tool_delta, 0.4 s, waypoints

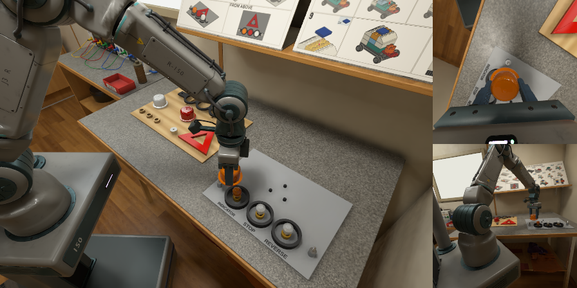R 14 481 399, -1 100 -1, 15 1 99, 55. Base. Camera 1355, -3 68 73, 100 5 0

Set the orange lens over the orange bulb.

R479473505500500500497 B500500500
